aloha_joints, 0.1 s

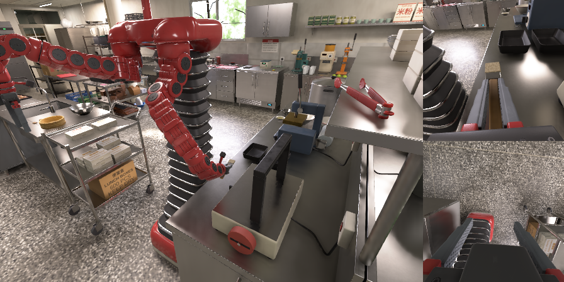R joints -47 37 29 5 -22 -39 -19, 655 -169 437, 0 0 -100, 0 -100 0, 80. L joints -4 20 31 -16 -26 -19 -32, -1 390 60, -89 -15 -43, -16 99 0, 17. Torso joints 877. Camera 856 872 747, -73 -50 -47, -56 83 -3
[-0.070, 0.341, 0.535, -0.278, -0.447, -0.332, -0.559, 0.21, -0.824, 0.653, 0.507, 0.079, -0.375, -0.689, -0.339, 1.00, 0.877]

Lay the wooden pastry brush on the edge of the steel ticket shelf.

[-0.079, 0.344, 0.538, -0.275, -0.454, -0.343, -0.559, 0.02, -0.826, 0.653, 0.507, 0.079, -0.375, -0.690, -0.340, 1.00, 0.877]
